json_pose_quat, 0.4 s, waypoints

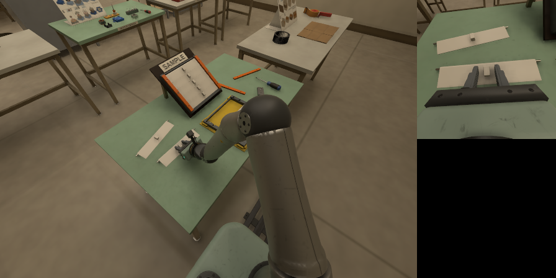R 253 602 24, -1 85 -52, 100 1 0, 36. Base. Camera -11 197 712, 45 38 -81, 64 -77 0
{"arm": {"position": [0.253, 0.602, 0.024], "rotation": [0.346, -0.615, -0.620, -0.343], "gripper": 0.036}, "base": [0.000, 0.000, 0.000]}

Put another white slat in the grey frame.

{"arm": {"rotation": [0.348, -0.612, -0.623, -0.341], "gripper": 0.000}, "base": [-0.001, 0.000, 0.000]}
